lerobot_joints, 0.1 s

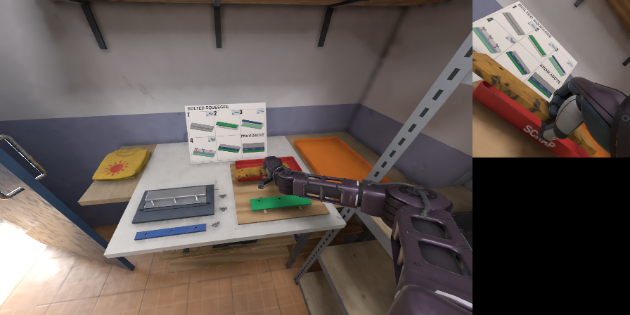R joints 75 53 -97 101 0 -49 95, 624 -212 88, 52 -1 -85, 85 -2 52, 0, tips 14 15 93, 16 25 77, 4 28 77, -7 26 76, -17 33 50. Torso joints 672. Base. Camera 137 -14 555, 78 -11 -62, -14 -99 0
{"j1.pos": 74.8, "j2.pos": 53.2, "j3.pos": -97.4, "j4.pos": 100.9, "j5.pos": 0.4, "j6.pos": -48.6, "j7.pos": 94.6, "grip.pos": 0, "thumb_x.pos": 14.1, "thumb_y.pos": 15.4, "thumb_z.pos": 92.7, "index_x.pos": 16.2, "index_y.pos": 25.2, "index_z.pos": 76.6, "middle_x.pos": 4.4, "middle_y.pos": 27.7, "middle_z.pos": 76.9, "ring_x.pos": -7.1, "ring_y.pos": 25.9, "ring_z.pos": 76.5, "little_x.pos": -17.2, "little_y.pos": 33.2, "little_z.pos": 49.6, "t1.pos": 671.5, "forward.pos": 0.0, "left.pos": 0.0, "turn_left.pos": 0.0}

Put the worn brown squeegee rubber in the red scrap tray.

{"j1.pos": 77.1, "j2.pos": 49.6, "j3.pos": -98.4, "j4.pos": 87.2, "j5.pos": 7.8, "j6.pos": -38.3, "j7.pos": 89.9, "grip.pos": 0, "thumb_x.pos": 13.5, "thumb_y.pos": 18.4, "thumb_z.pos": 90.6, "index_x.pos": 16.3, "index_y.pos": 25.5, "index_z.pos": 79.1, "middle_x.pos": 4.4, "middle_y.pos": 27.8, "middle_z.pos": 77.0, "ring_x.pos": -6.8, "ring_y.pos": 26.3, "ring_z.pos": 77.6, "little_x.pos": -17.8, "little_y.pos": 33.3, "little_z.pos": 49.4, "t1.pos": 671.7, "forward.pos": 0.0, "left.pos": -0.2, "turn_left.pos": 0.0}
